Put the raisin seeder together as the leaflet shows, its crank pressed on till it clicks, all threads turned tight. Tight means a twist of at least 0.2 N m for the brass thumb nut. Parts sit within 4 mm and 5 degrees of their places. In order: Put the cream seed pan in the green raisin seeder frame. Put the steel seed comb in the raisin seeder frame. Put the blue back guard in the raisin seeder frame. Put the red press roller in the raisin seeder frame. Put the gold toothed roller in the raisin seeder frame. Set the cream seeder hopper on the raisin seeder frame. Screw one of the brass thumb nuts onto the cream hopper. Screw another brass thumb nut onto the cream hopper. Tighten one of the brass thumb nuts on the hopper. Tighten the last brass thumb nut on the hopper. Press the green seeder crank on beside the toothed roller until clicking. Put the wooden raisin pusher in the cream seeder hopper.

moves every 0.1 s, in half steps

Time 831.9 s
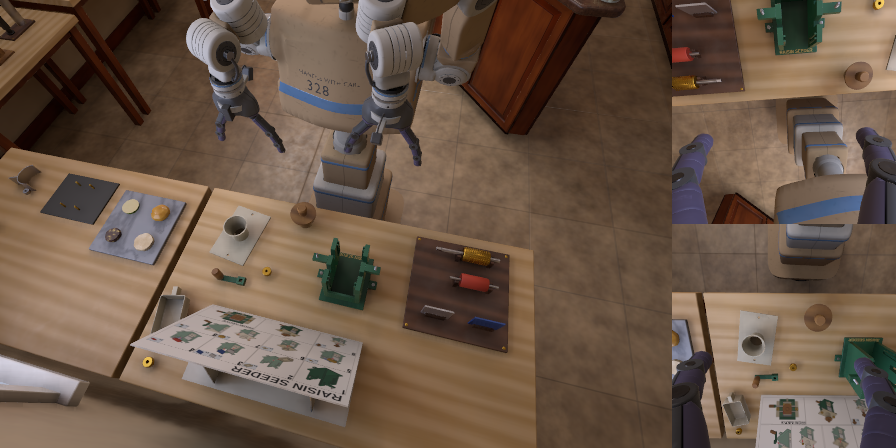C561 R445646387500600500596500472126t500426646i500574647e432583444 L518640370500600500404500528126t500575646i500426647e556578414

R501498503 L501498503
R501492503 L501492503
R500480504e503490490 L500480504e501480507
R500464504e498474487 L500464504e505458512
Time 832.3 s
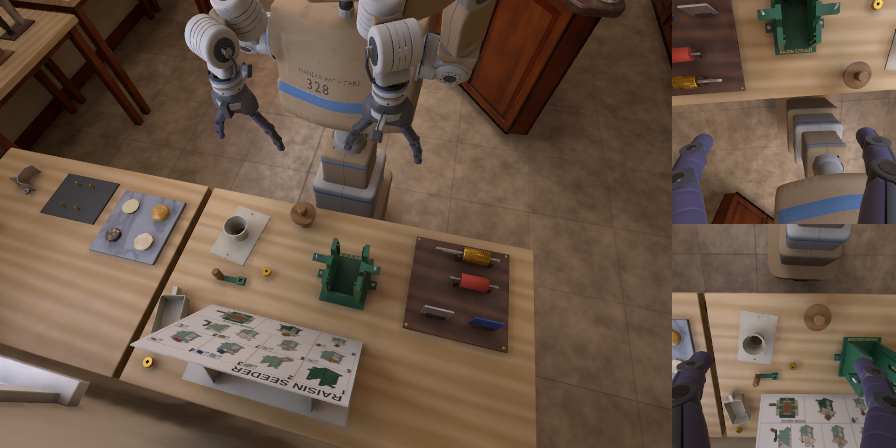C561 R445643387500600500596500472126t500426646i500574647e433582444 L518637370500600500404500528126t500575646i500426647e556577416

R500450504e505464487 L501450503e502448513
R501444503e517464489 L501444503e494450515
R501448503e518464492 L501446503e495454513
R501456503e509466491 L501454503e499456506
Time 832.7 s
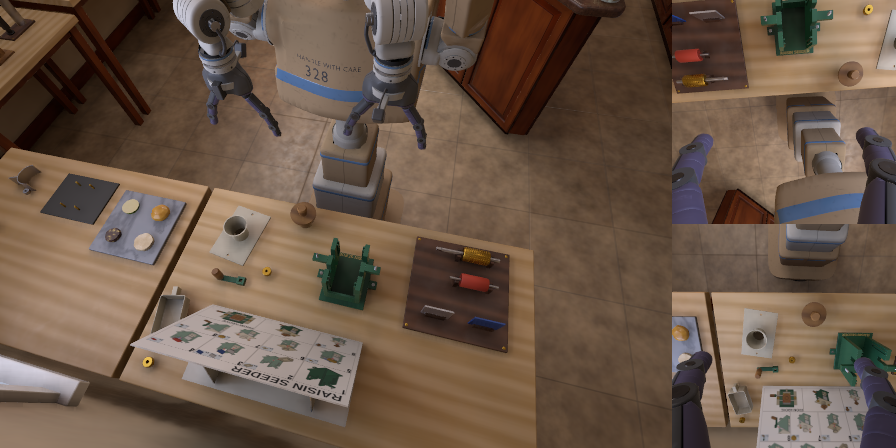C561 R445632387500600500596500472126t500426646i500574647e435573443 L518626370500600500404500528126t500575646i500426647e556565419

R501458503e504466493 L501456503e501458503
R501460503e501464494 L501458503e502458501
R500468504e488464493 L501468503e506458497
Re488480493 Le506474497
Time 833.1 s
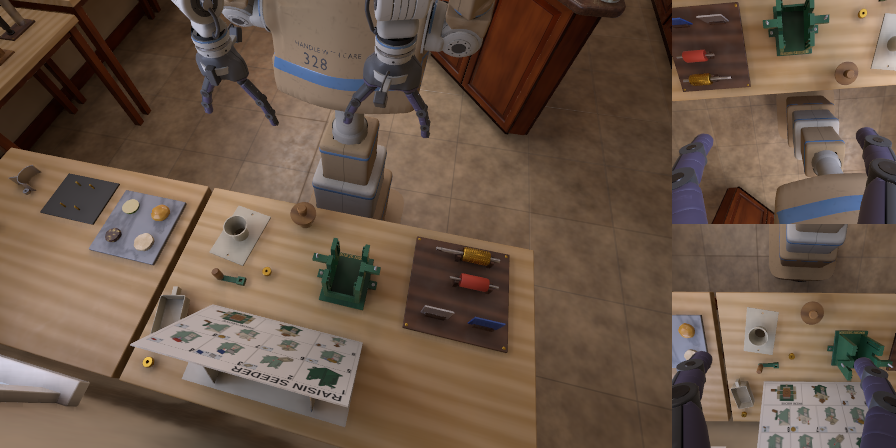C561 R445625387500600500596500472126t500426646i500574647e434564442 L518619370500600500404500528126t500575646i500426647e557555420

hold
hold
hold
hold
L500496504
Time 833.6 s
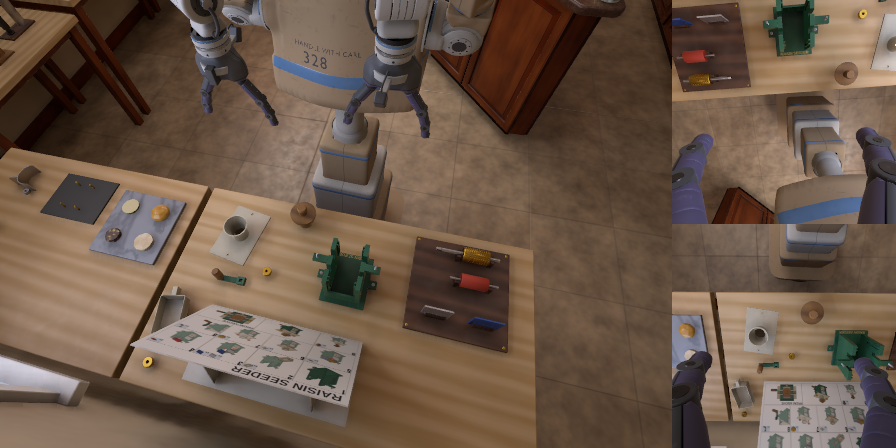C561 R445625387500600500596500472126t500426646i500574647e434564441 L518619370500600500404500528126t500575646i500426647e557554421

B500501506
B499504518
R501498503 B499507533
B499509545
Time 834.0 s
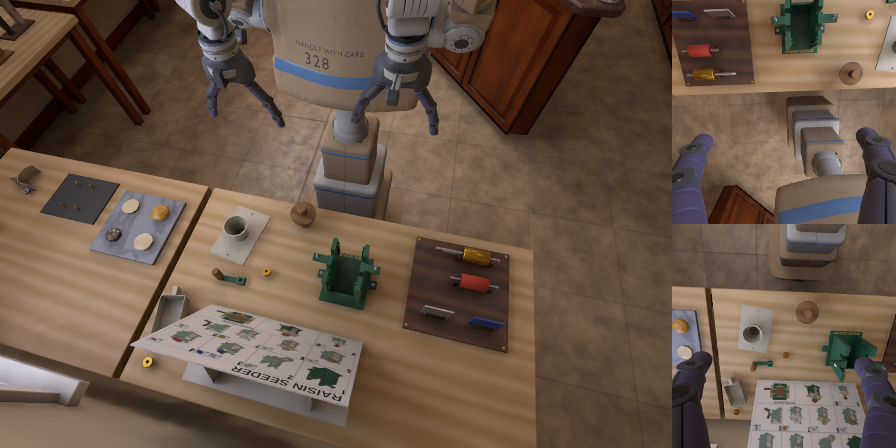C561 R450625384500600500597500477126t500426646i500574647e437564438 L524619371501600500403501523126t500575646i500426647e562554423

B498511556
B497513564
B497514569
B498514573
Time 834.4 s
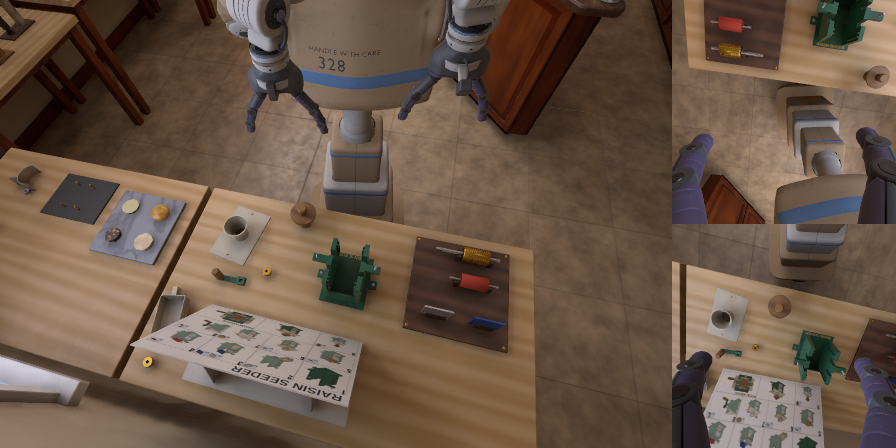C561 R474625375500600500600500496126t500426646i500574647e450564426 L549619376500600500400500505126t500575646i500426647e575554435

B497515575
B497514572
B498513567
B498512559
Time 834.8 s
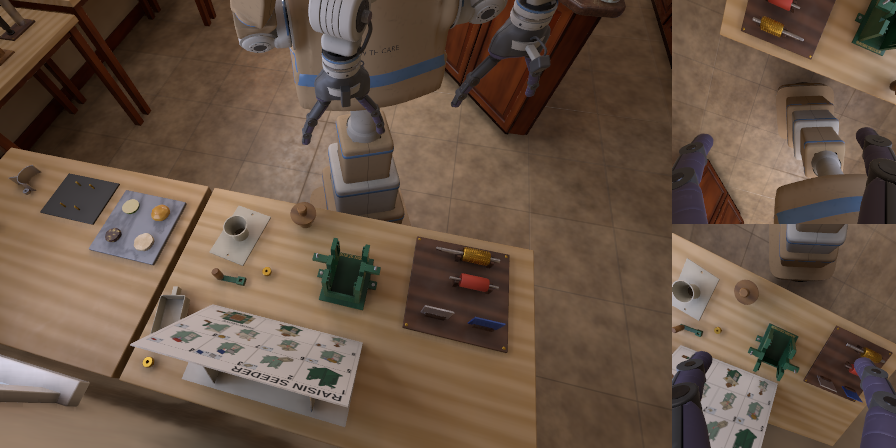C561 R502625371500600500598500517126t500426646i500574647e467564415 L575619388500600500401500483126t500575646i500426647e587554451

B498510548
B499507537
B500504521
B500502508
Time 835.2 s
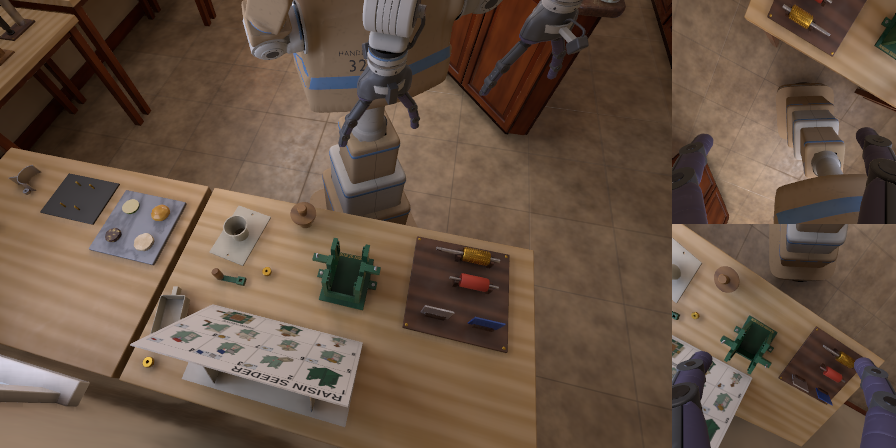C561 R516625371500600500596500528126t500426646i500574647e477564411 L587619397500600500404500472126t500575646i500426647e592554460

hold
hold
hold
hold
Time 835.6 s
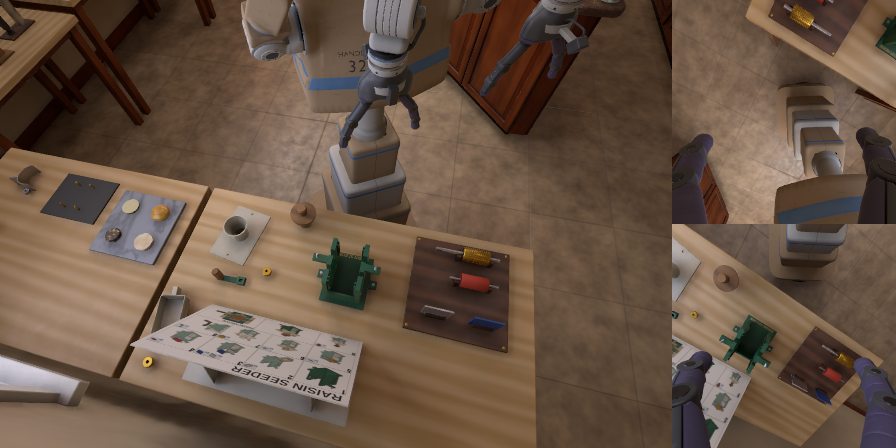C561 R516625371500600500596500528126t500426646i500574647e477564411 L587619397500600500404500472126t500575646i500426647e593554460

R487504499t500506500i500493500
R471510495498502499500t500512500i500488500e463494489
R448518487497504501500i500489500e438490489
R426526482496504500500t500510499i500490499e420490488
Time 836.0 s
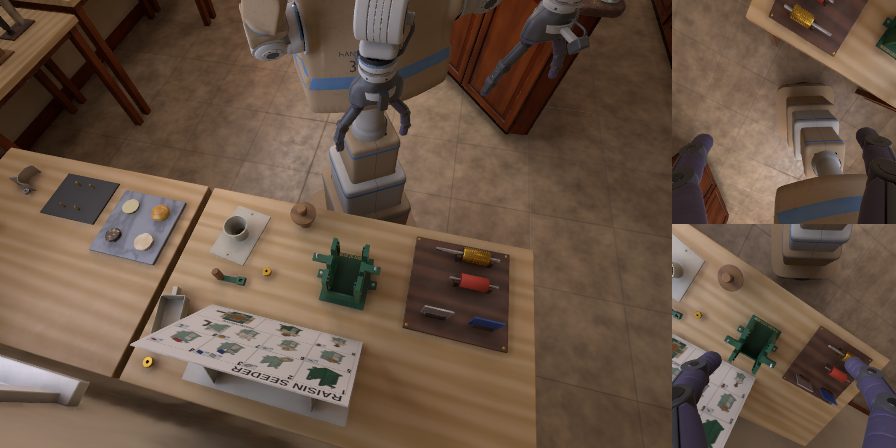C561 R510628369499600499596501527110t500436646i500563647e469562409 L587619397500600500404500472126t500575646i500426647e593554460

R412534477496504500500t500507500i500489500e411498483
R404538475496506500500t500506500i500489500
R404538472496506500500t500505500i500488500
R403540474496506500500t500506500i500489500
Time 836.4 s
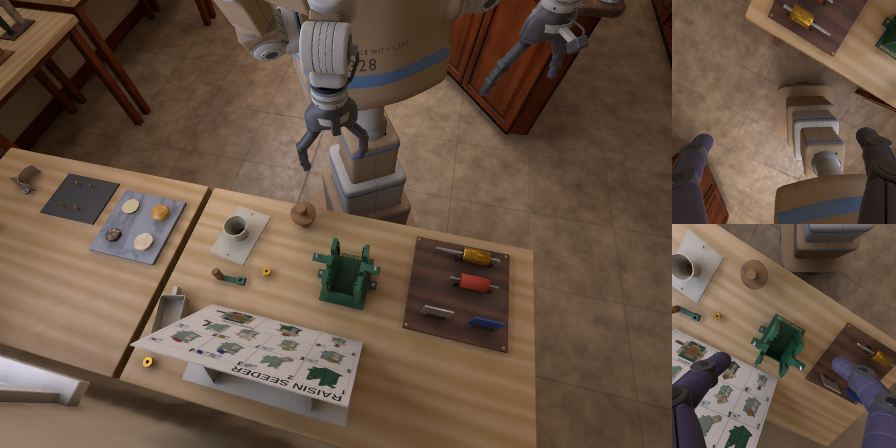C561 R491636362500600496597501523090t500444646i500551647e449563404 L587619397500600500404500472126t500575646i500426647e593554460

R404540475493506501500t500507500i500489500
R404542475493504501500t500508500i500488500
R404542475495504502500t500508500i500488500
R405544473495506502500t500508500i500488500
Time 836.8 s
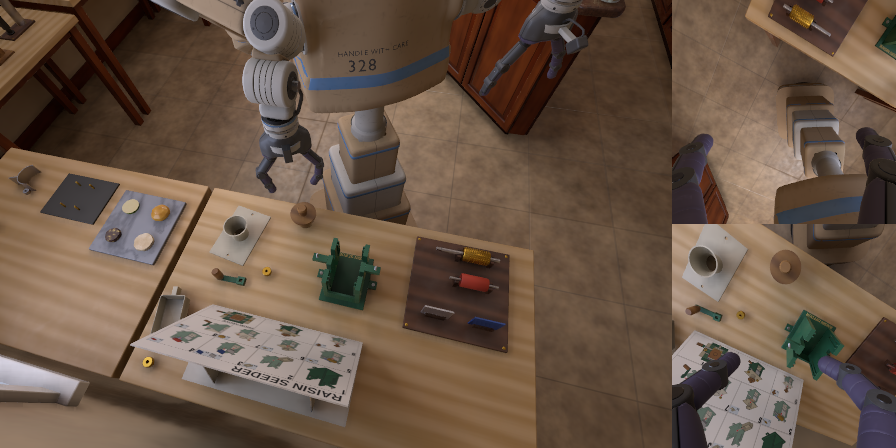C561 R470646355500600492598501520068t500453646i500538647e432569402 L587619397500600500404500472126t500575646i500426647e593554460

R410544473495506502500t500508500i500488500
R409544475495506502500t500508500i500489500e442544493
R406546476495506502500t500511500i500494500
R409546475493506501500t500512500i500495500
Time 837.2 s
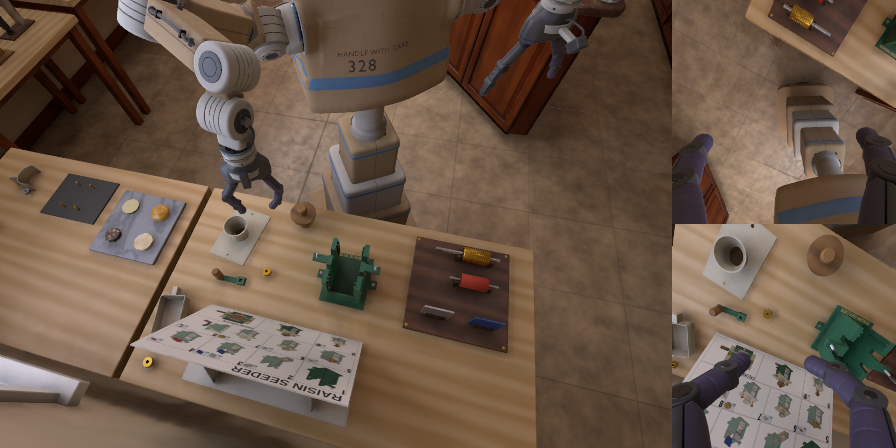C561 R449656348500599489599502515046t500463646i500525647e419578401 L587619397500600500404500472126t500575646i500426647e593554460

R412548474493506501500t500512500e449552497
R411550476495506502500t500503499i500492498e455556495
R411552476495506502500t500514496i500477492e456562496
R413552475493506501500t500504499i500495498e463560498
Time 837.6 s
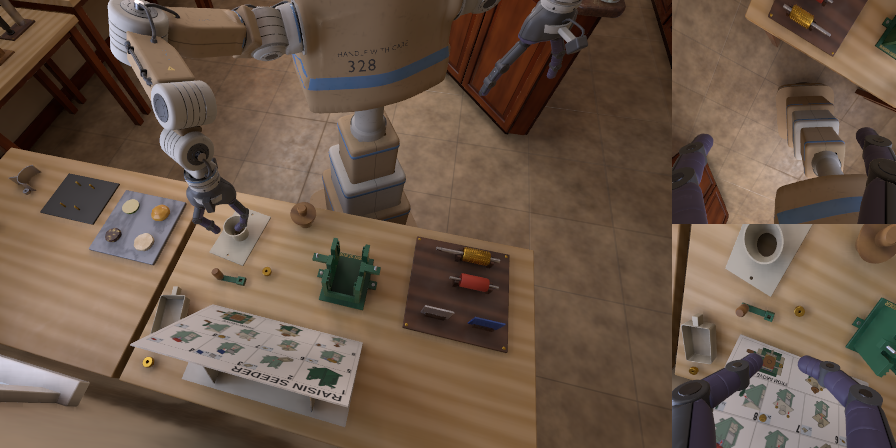C561 R430668342500599485599501511026t500474645i500517645e408590401 L587619397500600500404500472126t500575646i500426647e593554460

R412554474493506501500t500513497i500488495e466562500
R418554475493506501500t500497502i500513504e477556496
R417558477494506499500e482556495
R418560475494506499500e490556490
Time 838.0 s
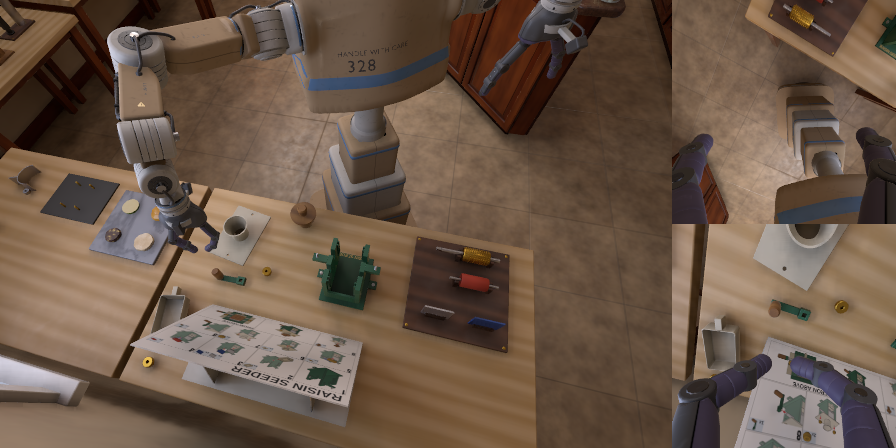C561 R411681336501598482600501507021t500479645i500517645e401603401 L587619397500600500404500472126t500575646i500426647e593554460

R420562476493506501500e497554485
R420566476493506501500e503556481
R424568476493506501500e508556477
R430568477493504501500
